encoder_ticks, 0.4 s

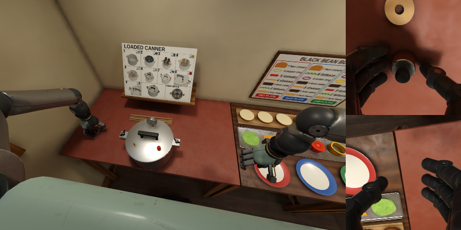R joints 108 64 -128 135 -69 -9 70, 355 -295 1008, 1 0 -100, 6 100 1, 45, tips 0 -30 145, 23 32 147, 0 32 147, -23 33 147. L joints 80 60 -125 68 -50 8 -137, 474 560 842, -3 4 -100, 49 -87 -5, 44, tips 0 32 145, 23 -30 147, 0 -30 147, -23 -30 147. Torso joints 870. Base. Camera 128 13 1588, 59 10 -80, 16 -99 0
3282,2777,595,3586,1266,1940,2845,45,0,-30,145,23,32,147,0,32,147,-23,33,147,2961,2726,629,2821,1479,2140,492,44,0,32,145,23,-30,147,0,-30,147,-23,-30,147,870,0,0,2048

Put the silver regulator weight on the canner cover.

3282,2777,595,3585,1266,1941,2845,45,0,-30,145,23,33,147,0,32,146,-23,33,147,2959,2724,629,2815,1482,2143,490,30,0,23,145,23,-21,147,0,-21,147,-23,-21,147,870,0,0,2048
